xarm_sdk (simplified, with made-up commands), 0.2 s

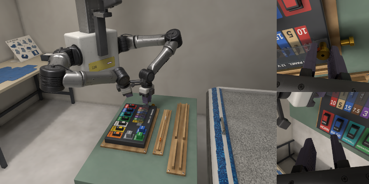R 378 -38 177, -27 53 -81, 72 -45 -53, 30. L 395 100 71, 0 0 -100, -12 99 0, 22. Base. Camera 1185 -758 705, -64 63 -44, 71 70 -2
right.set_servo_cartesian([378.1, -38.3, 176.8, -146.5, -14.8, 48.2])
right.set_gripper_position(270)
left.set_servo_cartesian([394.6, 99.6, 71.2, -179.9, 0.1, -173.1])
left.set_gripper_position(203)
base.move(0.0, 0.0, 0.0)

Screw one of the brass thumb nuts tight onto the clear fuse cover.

right.set_servo_cartesian([377.7, -38.7, 176.4, -146.5, -14.8, 48.1])
left.set_servo_cartesian([395.5, 99.3, 71.2, -180.2, 0.1, -201.2])
left.set_gripper_position(150)
